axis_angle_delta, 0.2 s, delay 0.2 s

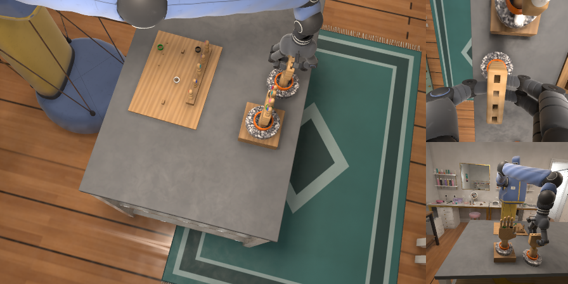R 1027 -134 968, 0 2 -100, -100 4 0, 19, tips 0 -23 158, 15 19 159, -15 18 160. Base. Camera 883 -809 2147, -5 29 -96, 98 20 1

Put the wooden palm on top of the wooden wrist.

position: 0.0 0.0 -0.7; gripper: 0.4; thumb: 0.0 1.2 -0.5; index: 0.0 -1.1 -0.5; middle: 0.0 -1.1 -0.6
base: 0.0 0.0 0.0
